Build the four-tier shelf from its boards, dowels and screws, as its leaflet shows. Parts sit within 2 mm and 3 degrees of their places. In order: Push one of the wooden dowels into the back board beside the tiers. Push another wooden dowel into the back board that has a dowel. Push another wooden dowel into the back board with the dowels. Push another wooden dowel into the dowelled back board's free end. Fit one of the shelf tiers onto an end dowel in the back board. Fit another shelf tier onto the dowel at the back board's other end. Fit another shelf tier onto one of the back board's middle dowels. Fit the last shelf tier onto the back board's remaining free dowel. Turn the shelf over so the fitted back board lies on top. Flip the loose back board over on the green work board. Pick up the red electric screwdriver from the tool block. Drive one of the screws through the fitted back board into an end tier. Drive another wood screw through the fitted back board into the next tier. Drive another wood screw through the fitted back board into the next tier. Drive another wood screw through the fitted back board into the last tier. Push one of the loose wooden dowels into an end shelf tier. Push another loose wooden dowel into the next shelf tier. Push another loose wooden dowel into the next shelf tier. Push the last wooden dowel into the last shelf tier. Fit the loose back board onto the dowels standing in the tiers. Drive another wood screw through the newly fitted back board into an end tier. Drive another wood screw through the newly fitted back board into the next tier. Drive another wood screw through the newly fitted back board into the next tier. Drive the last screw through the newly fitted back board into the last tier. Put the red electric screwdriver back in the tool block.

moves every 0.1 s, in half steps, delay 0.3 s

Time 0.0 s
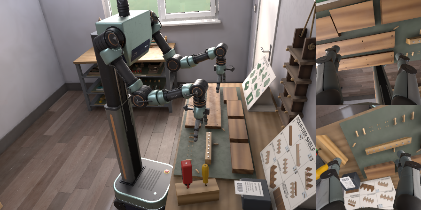C531 R535693499500600500541500591126t500425646i512574647m488574647e464655530 L583687604500600500459500409126t500575645i512426647m488426647e514654635

R499498502 L499498502
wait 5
L497498500
R497498500
hold
Rt500501500i500499500m500499500
R497496500498500499500t500509500i500491500m500491500 L500488503498500493500
R496490502498500496500t500512500i500488500m500488500 L505474504494502482500
R497484503498500493500t500511499i500489499m500489499 L509458508488504468500
R496480502497500492500t500508499i500490499m500490499 L511444509484506457500
R496478502495500490500t500506500i500489500m500489500 L511434512484508449500
R496476502495500490500t500506500i500488500m500488500 L514430512483508446500
R497476503495500490500t500506500i500488499m500488499 L516426512480508443500
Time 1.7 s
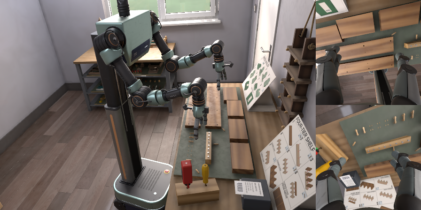C531 R535691499504600498541500591103t500439645i512559647m488559647e463656531 L585679605520598492457502410126t500575645i512426647m488426647e508658638

R497476503495500490500t500507500i500488494m500488494 L515426510480506443500
R499476502496500489500t500508500i500487489m500487489 L515426510482506442500
R497476500496500489500t500509500i500487486m500487486 L515428510483506443500
R497476500496500489500t500509496i500489490m500489490 L515426510483508443500
R496476502495500490500t500509492i500490495m500490495 L512424510482508442500
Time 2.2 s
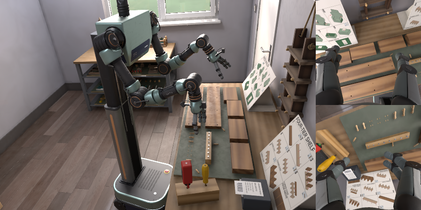C531 R535685499513599494541500591073t500449646i512539641m488539641e460658532 L591660607563574475454509412126t500575645i512426647m488426647e495664648

R496478502495500490500t500509488i500491498m500491498 L512424510482508442500
R499482502497500492500t500512487i500492499m500492499 L513426509483506443500
R500484500498500493500t500510492 L515430507483506446500
R498488499498500496500t500508496i500495500m500495500 L512438505485506453500
Rt500506499i500496500m500496500 L507450504490506462500
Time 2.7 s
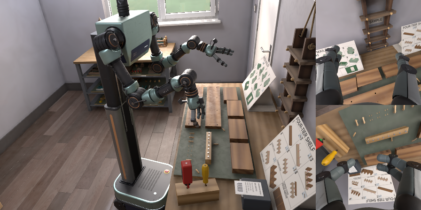C531 R534680499521597491541500591040t500465633i512523631m488523631e457659533 L595640609588530462456519412126t500575645i512426647m488426647e486665665

R497498500498500499500t500505500 L505462504492504472500
Rt500507500 L502476504494502482500
hold
Rt500505500 L497496500
Rt500501499i500498499m500498499
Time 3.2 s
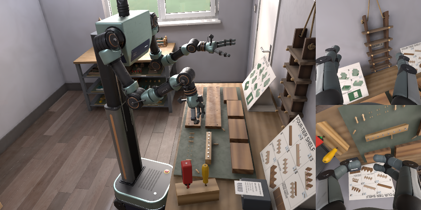C531 R535678499524597489541500591024t500476630i512518631m488518631e457660533 L598628610590499457458524412126t500575645i512426647m488426647e485664674

Rt500504497i500495498m500495498
Rt500502499i500498499m500498499
Rt500501501i500502501m500502501
R496496502 L496496502
hold
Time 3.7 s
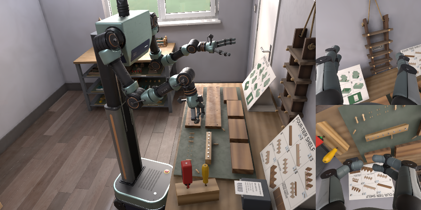C531 R535678499524597489541500591015t500482628i512515629m488515629e457660534 L598628610590498457458524412126t500575645i512426647m488426647e484664674

hold
hold
B500501501
B500506504
B500515511
R499496504 B499527519
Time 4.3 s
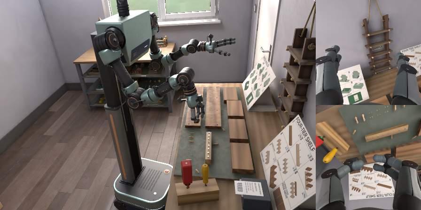C531 R534678499524597489541500591019t500482629i512517631m488517631e457660534 L597628610590498457458524412126t500575645i512426647m488426647e484664674

B498537527
B498547534
B497554540
B496561544
B496566548
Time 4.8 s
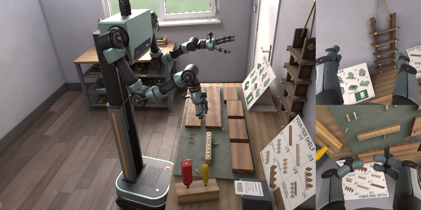C531 R545678515524597491535500594019t500482629i512517631m488517631e468660549 L601627630593498463464524410126t500575645i512426647m488426647e485664691

B496570551
B495569551
B495571553
B495570552
B496567549
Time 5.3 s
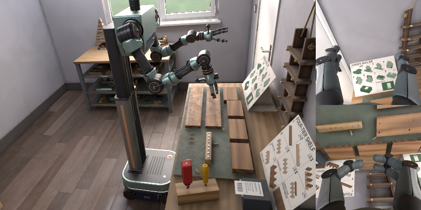C531 R569678567525597495519500598019t500482629i512517631m488517631e488660588 L606628689598498478479524405126t500575645i512426647m488426647e480664730

B496561545
B497555541
B497546534
B498538528
B499528521
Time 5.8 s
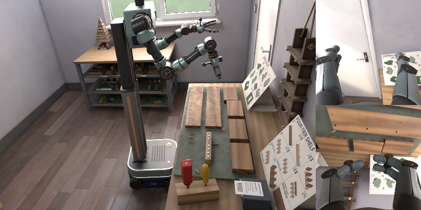C531 R585678625526597499501501600019t500482629i512517631m488517631e501660629 L599628752600498496496523403126t500575645i512426647m488426647e469664768

B500518514
hold
hold
hold
hold
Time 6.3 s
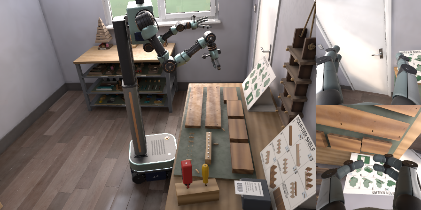C531 R589678652526597501493500600019t500482629i512517631m488517631e504660645 L592628780600498504504523403126t500575645i512426647m488426647e463664782

hold
hold
hold
hold
hold
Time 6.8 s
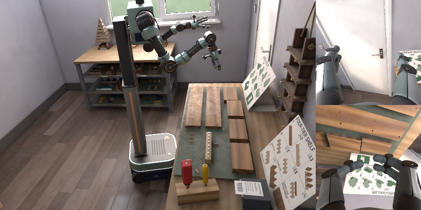C531 R589678650526597502493500600019t500482629i512517631m488517631e504660645 L593627778600498504504524403126t500575645i512426647m488426647e463664782

hold
R497500497 L497500497
R497508500e502510501 L497508500e503510500
R497520500e503522500 L497520500e503522500
R497532500e503534500 L497532500e503536500
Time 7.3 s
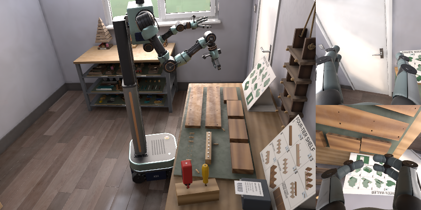C531 R589678651526597502493500600019t500482629i512517631m488517631e504660645 L593628778600498504504524403126t500575645i512426647m488426647e463664782

R498540499e502540501 L498540499e501542498
R498550499e499544502 L498548499e498544499
R498554499e497546500 L497552500e497544497
R497544500e500542500 L497546500e498544499
R497542500e502544501 L497544500e501544498
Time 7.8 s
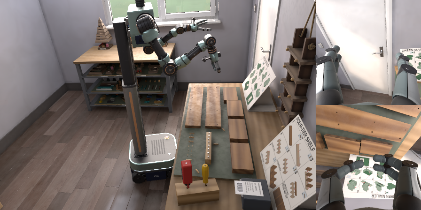C531 R589686651526597502493500600019t500482629i512517631m488517631e504669645 L593636778600498504504524403126t500575645i512426647m488426647e463672782

R498540499e503542500 L497540500e503544500
R498542499e503542500 L498540499e503544500
R498538499e503542500 L498538499e503544500
R497540500e502542501 L498540499e503544500
R497542500e502542501 L497540500e501544498
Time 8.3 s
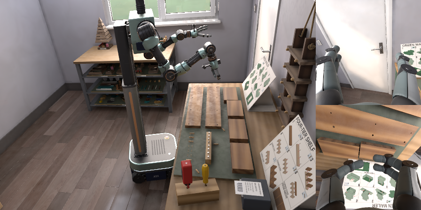C531 R589699651526597502493500600019t500482629i512517631m488517631e503680645 L593648778600498504504524403126t500575645i512426647m488426647e462684781

R497544500e502542501 L497542500e501544498
R500542500e503542500 L497542500e501544498
R498540499e503542500 L498540499e501542498
R498538499e503542500 L498540499e503542500
R498538499e503542500 L497538500e503542500
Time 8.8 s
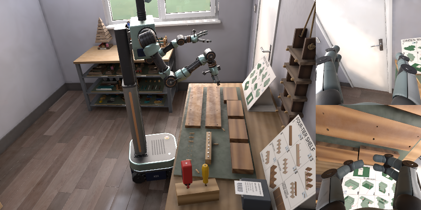C531 R589710651526597502493500600019t500482629i512517631m488517631e503691645 L593659778600498504504524403126t500575645i512426647m488426647e462695781

R498538499e503542500 L496538499e502544501
R497540500e502542501 L497540500e503544500
R497540500e502544501 L498540499e503544500
R497534500e504540501 L498532499e506542502
R498522499e507534501 L497522500e507536504
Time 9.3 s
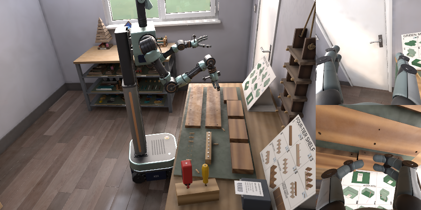C531 R589721651526597502493500600019t500482629i512517631m488517631e503702645 L593670778600498504504524403126t500575645i512426647m488426647e462706781

R498510499 L497512500
hold
hold
hold
hold
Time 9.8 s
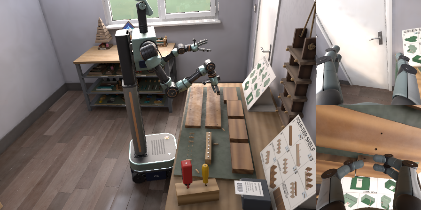C531 R589727651526597502493500600019t500482629i512517631m488517631e504709645 L593677778600498504504524403126t500575645i512426647m488426647e463713782

R498500499500502500500
R498502487502512501500 L498498499
R497502476503526500500
R494502461506542500500
R495502451507554501500
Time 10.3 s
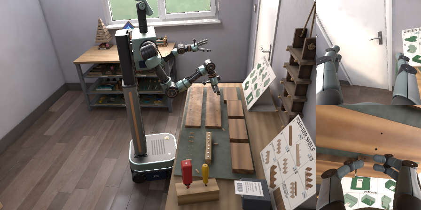C531 R589727650525597501496500600019t500482629i512517631m488517631e504709644 L593677778600498504504524403126t500575645i512426647m488426647e463713782

R495502445507560501500
R494502442508564499500
R493502441508566499500
R494500439508566499500
R494502439508566499500
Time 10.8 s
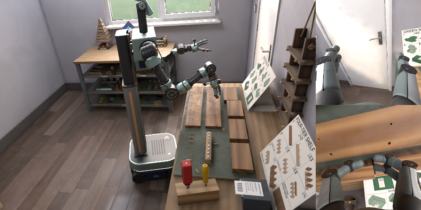C531 R588728638524597495542494591019t500482629i512517631m488517631e503709634 L593677778600498504504524403126t500575645i512426647m488426647e463713782

R494502442507564501500
R494502442507564501500
R496502441508566499500
R494502442507566498500
R494502442507566498500
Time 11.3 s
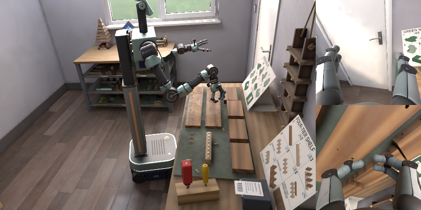C531 R586729622519598489585489552019t500482629i512517631m488517631e503706620 L593677778600498504504524403126t500575645i512426647m488426647e463713782

R494502442508566499500
R496502441507566501500
R494500442507566501500
R494500442507566498500
R493500441507566498500
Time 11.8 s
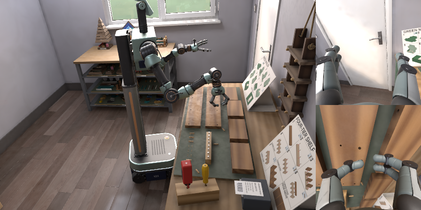C531 R585730607512598486599487496019t500482629i512517631m488517631e504700608 L593677778600498504504524403126t500575645i512426647m488426647e463713782

R493502441507566498500
R493502444507564498500
R495500445507564498500
R493500444506566500500
R494500442506566500500
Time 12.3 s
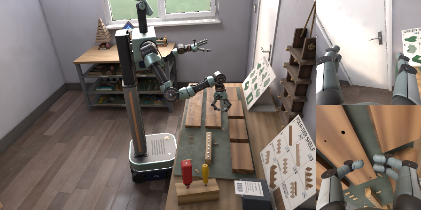C531 R584731592505599488580488441019t500482629i512517631m488517631e504694598 L593677778600498504504524403126t500575645i512426647m488426647e463713782

R493500444507564498500
R493500444507564498500
R493500444507564498500
R493500444505566497500
R493500444505566497500
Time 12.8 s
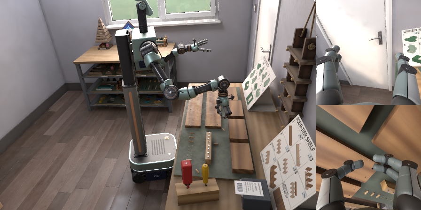C531 R583732578500600493534493406019t500482629i512517631m488517631e505687591 L593677778600498504504524403126t500575645i512426647m488426647e463713782

R492500445505564497500
R492504451505556497500
R493510462504544498500
R496522478501528498500
R498530493501512498500
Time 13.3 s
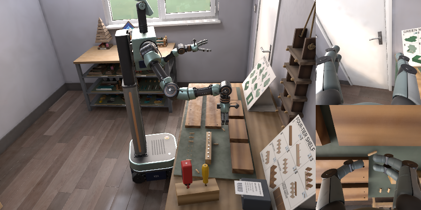C531 R581733563499600499478499402019t500482629i512517631m488517631e505681586 L593677778600498504504524403126t500575645i512426647m488426647e463713782

R497524500
hold
hold
hold
hold
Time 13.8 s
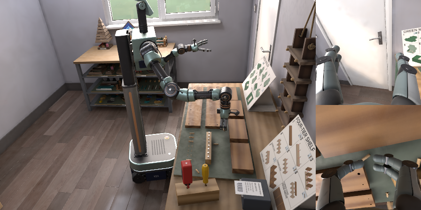C531 R581739560500600500466500406019t500482629i512517631m488517631e505681586 L593677778600498504504524403126t500575645i512426647m488426647e463713782

hold
R499496504
hold
hold
hold
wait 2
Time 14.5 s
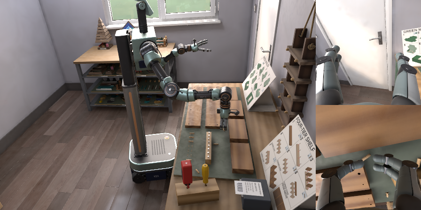C531 R581738560500600500466500406019t500482629i512517631m488517631e505681586 L593677778600498504504524403126t500575645i512426647m488426647e463713782

R499496502
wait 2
R500504500
R503510500500498500500
R503516500
R503518500500496500500
R503518500
R504516498
R501516498498498499500
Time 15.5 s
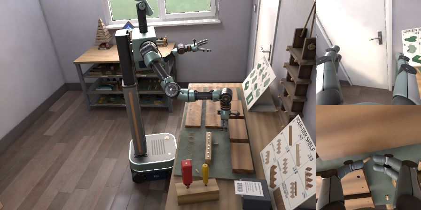C531 R582742560500600500467500406019t500482629i512517631m488517631e507682588 L593677778600498504504524403126t500575645i512426647m488426647e463713782

R499512502
R497508500
R499504502
hold
hold
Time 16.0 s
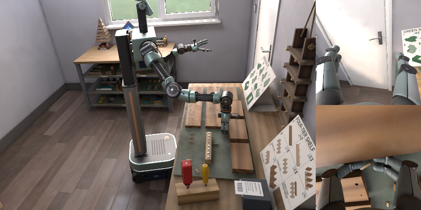C531 R583746559500600500469500405019t500482629i512517631m488517631e508683590 L593677778600498504504524403126t500575645i512426647m488426647e463713782

hold
Rt500505500i500495500m500495500
hold
Ri500495500m500495500
Rt500503500i500495500m500495500
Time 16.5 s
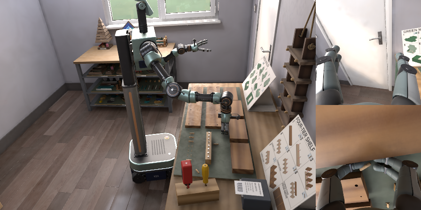C531 R583746559500600500469500405017t500483629i512517631m488517631e509683590 L593677778600498504504524403126t500575645i512426647m488426647e463713782

Rt500503500i500495500m500495500
Rt500503500i500495500m500495500
Rt500503500i500495500m500495500
Rt500504500i500495500m500495500
Rt500499500i500499500m500499500
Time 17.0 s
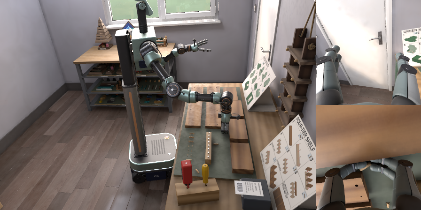C531 R583746560500600500469500405004t500489629i512509631m488510631e509683590 L593677778600498504504524403126t500575645i512426647m488426647e463713782

R497500500t500501499i500499499m500499499
Rt500502498m500498498
Rt500503498i500498499m500497499
hold
Rt500503499m500497499
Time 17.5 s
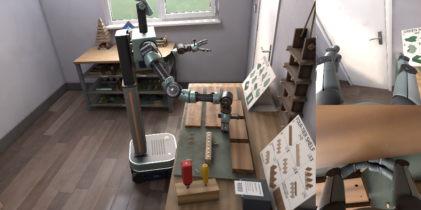C531 R583746560500600500469500405000t500490629i512506630m488508630e509683590 L593677778600498504504524403126t500575645i512426647m488426647e463713782

hold
Rt500504498i500499499m500496498
Rt500504498i500498499m500495498
Rm500496498
R497480503t500502499i500500501m500497499
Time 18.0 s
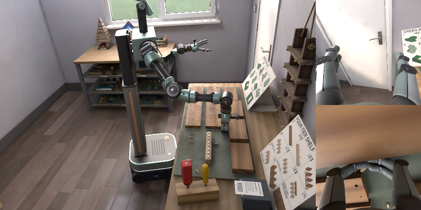C531 R583746559500600500469500405000t500491629i512504629m488507630e509683590 L593677778600498504504524403126t500575645i512426647m488426647e463713782

R499456504
R505440531503488497500
R514442570505474494500
R516456601506464490500t500503498i500499499m500495498
R517466618509458487500
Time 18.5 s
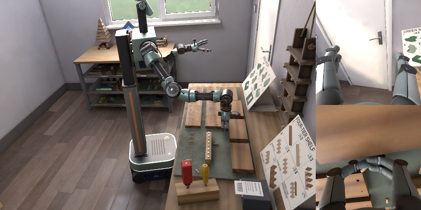C531 R583739562501600500471501404000t500491629i512503630m488508631e507682588 L593677778600498504504524403126t500575645i512426647m488426647e463713782

R517478624510454482500t500504498i500498499m500494498
R516484625510454482500
R516490625510456479500
R519492625510456477500
R520494626511456475500
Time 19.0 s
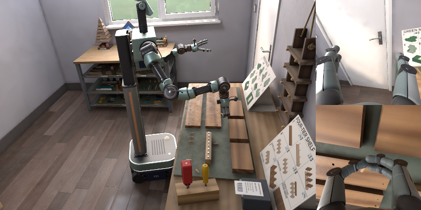C531 R588732591512599509509508401000t500491629i512502629m488507631e503689592 L593677778600498504504524403126t500575645i512426647m488426647e463713782

R522494622511458475500
R520496620511458475500
R519496622510458477500
R517494624510458477500
R518494626511458475500
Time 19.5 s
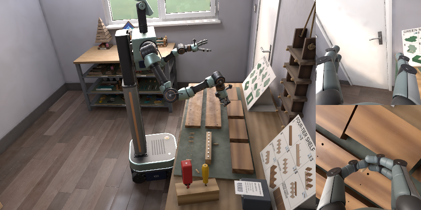C531 R595730624526593525548510413000t500491629i512502629m488507631e503699604 L593677778600498504504524403126t500575645i512426647m488426647e463713782

R516494625510458477500
R516494625510458477500
R519494625508458475500
R520494623509460474500
R520494623509460474500
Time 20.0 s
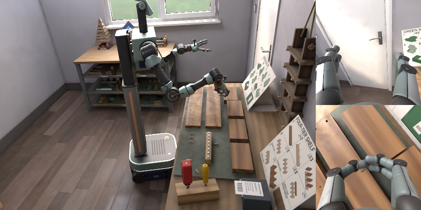C531 R600729656532584544578503438000t500491629i512502629m488507631e506706625 L593677778600498504504524403126t500575645i512426647m488426647e463713782

R520496623509460474500
R522494625509460474500
R520496620508462475500
R515496614507464474500
R510502593506470478500
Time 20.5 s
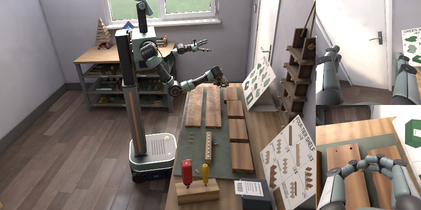C531 R606728689531573561594486469000t500491629i512502629m488507631e511706647 L593677778600498504504524403126t500575645i512426647m488426647e463713782

R506514561505480485500
R502528525t500505497m500494496
R497526503501498498500
R497512497501500498500
hold
